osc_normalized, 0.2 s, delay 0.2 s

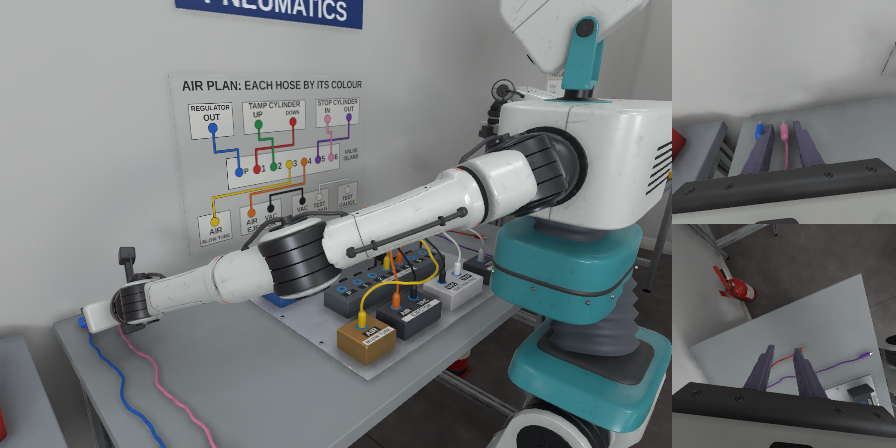R 401 -438 172, 0 0 -100, -85 53 0, 36. L 674 604 11, 88 -2 -47, -2 -100 0, 36. Base. Camera -167 799 462, 67 -66 -33, -70 -71 1

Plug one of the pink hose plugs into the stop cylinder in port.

[0.000, 0.000, 0.000, 0.000, 0.000, 0.000, 0.44, 0.000, 0.000, 0.000, 0.000, 0.000, 0.000, 1.00, 0.000, 0.000, 0.000]
